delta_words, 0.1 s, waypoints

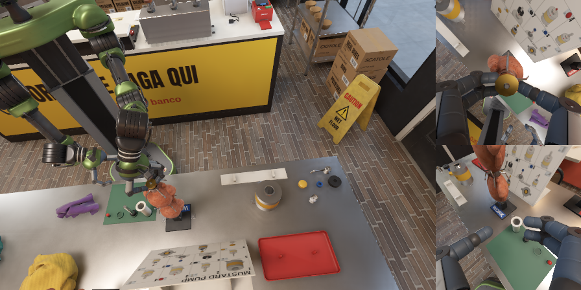R -478 766 387, 65 61 -44, -56 0 -83, 46, tips 0 -32 130, 12 31 130, -12 31 130. L -273 643 291, 17 98 -13, -66 2 -75, 23, tips 0 19 128, 12 -22 130, -12 -19 130. Base. Camera 1830, -7 82 57, 100 8 0

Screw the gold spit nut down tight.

R right 0 cw 1 close 1t500500500i500500500m500500501 L left 2 up 2 cw 26 tipleft 1 close 14t500492497i500508497m500506498 B500500500
